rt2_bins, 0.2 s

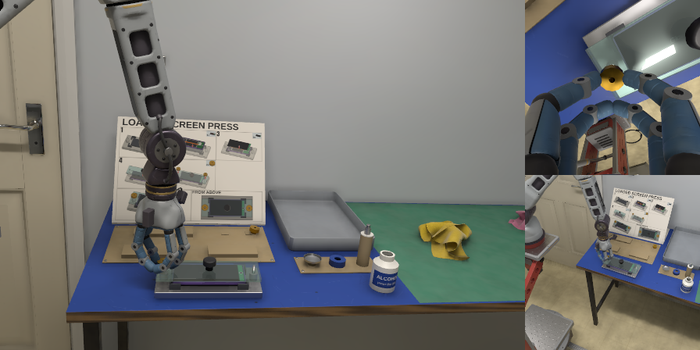R 373 -408 61, 0 1 -100, -48 -88 -1, 20, tips 18 -18 146, 18 18 146, -18 5 142, -18 -6 142. Base. Camera -488 -453 540, 94 -17 -31, -15 -99 8

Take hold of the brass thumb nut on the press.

0 132 133 128 127 128 37 244 128 128 128 128 129 129 128 129 129 128 127 129 128 128 128
